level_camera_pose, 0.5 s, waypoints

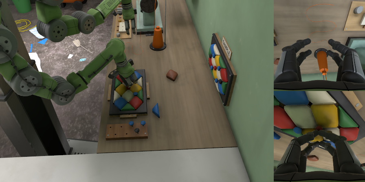R -88 866 1002, 19 97 15, -60 -1 80, 0, tips 18 -8 145, 18 4 143, -18 6 145, -18 -6 145. L -83 775 1393, 7 99 7, -1 -7 100, 46, tips 18 31 146, 18 -31 147, -18 -31 146, -18 31 146. Base. Camera 1704, -4 68 73, 100 6 0
R478716501519597515440499580000t500500500i500500500m500500500r500500500 L479694598507599507499493600046t500500500i500500500m500500500r500500500 B500500500

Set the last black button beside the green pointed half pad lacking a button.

R480711489518598510460499592019t500488501i500516503m500513501r500487501 Lm500501500
